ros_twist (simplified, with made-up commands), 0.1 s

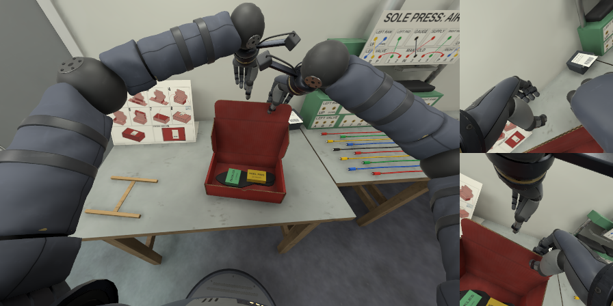R 586 -74 294, 20 20 -96, 98 -3 20, 5, tips 15 36 125, 21 54 126, 4 58 125, -12 54 122, -27 59 109. L 656 -2 315, 10 0 -99, -99 3 -10, 43, tips 15 -18 124, 21 -76 125, 4 -76 125, -12 -77 122, -27 -79 110. Base. Head 6 46. Camera 130 10 545, 69 7 -72, 10 -99 0

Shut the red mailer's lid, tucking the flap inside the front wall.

right_twist: {linear: {x: -0.004, y: 0.001, z: -0.001}, angular: {x: 0.00, y: 0.00, z: 0.00}}
right_gripper: {position: 0.000}
right_thumb: {thumb_x: 0.000, thumb_y: 0.000, thumb_z: 0.000}
right_index: {index_x: 0.000, index_y: 0.000, index_z: 0.000}
right_middle: {middle_x: 0.000, middle_y: -0.016, middle_z: 0.000}
right_ring: {ring_x: 0.000, ring_y: 0.000, ring_z: 0.000}
right_little: {little_x: 0.000, little_y: -0.013, little_z: 0.000}
left_twist: {linear: {x: 0.000, y: 0.000, z: 0.000}, angular: {x: 0.00, y: 0.00, z: 0.00}}
left_gripper: {position: 0.043}
left_thumb: {thumb_x: 0.000, thumb_y: 0.000, thumb_z: 0.000}
left_index: {index_x: 0.000, index_y: 0.000, index_z: 0.000}
left_middle: {middle_x: 0.000, middle_y: 0.000, middle_z: 0.000}
left_ring: {ring_x: 0.000, ring_y: 0.000, ring_z: 0.000}
left_little: {little_x: 0.000, little_y: 0.000, little_z: 0.000}
cmd_vel: {linear: {x: 0.000, y: 0.000}, angular: {z: 0.00}}
head: {pan: 0.00, tilt: 0.00}
